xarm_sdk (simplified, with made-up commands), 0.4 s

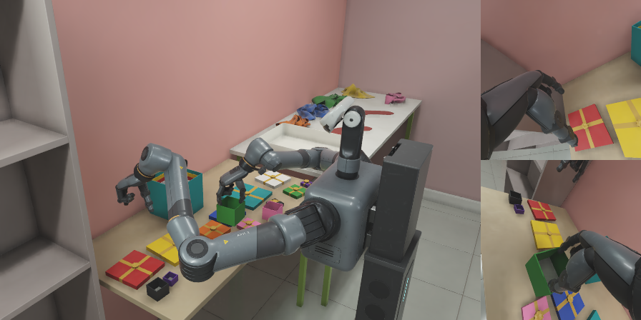R 476 -13 909, 1 1 -100, 77 64 1, 40, tips 16 9 124, 27 86 125, 6 44 75, -13 40 67. L 640 301 993, 0 0 -100, -97 -23 0, 62, tips 14 14 121, 27 -85 126, 6 -44 75, -13 -40 67. Base. Camera -288 1114 1698, 49 -77 -42, -84 -54 1
right.set_servo_cartesian([475.8, -13.3, 908.7, 179.3, -0.4, 130.0])
right.set_gripper_position(351)
right.move_thumb(16.2, 8.8, 123.8)
right.move_index(27.1, 86.2, 125.0)
right.move_middle(5.6, 43.8, 75.2)
right.move_ring(-13.1, 40.1, 66.9)
left.set_servo_cartesian([640.1, 300.9, 992.9, -180.0, 0.0, -76.9])
left.set_gripper_position(553)
left.move_thumb(14.5, 14.3, 121.1)
left.move_index(27.1, -85.4, 125.6)
left.move_middle(5.6, -44.0, 75.1)
left.move_ring(-13.1, -40.4, 66.9)
base.move(0.0, 0.0, 0.0)

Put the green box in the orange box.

right.set_servo_cartesian([556.1, -22.5, 962.2, 178.9, -0.7, 129.4])
right.set_gripper_position(421)
right.move_thumb(15.4, 3.2, 123.4)
right.move_index(27.4, 91.7, 124.7)
right.move_middle(5.6, 43.8, 75.7)
right.move_ring(-13.1, 39.9, 67.1)
left.set_servo_cartesian([640.3, 300.9, 992.7, -180.0, 0.0, -76.9])
left.set_gripper_position(556)
left.move_thumb(14.3, 14.5, 121.5)
left.move_index(27.2, -85.6, 125.6)
left.move_middle(5.6, -44.0, 75.4)
left.move_ring(-13.1, -40.4, 67.4)
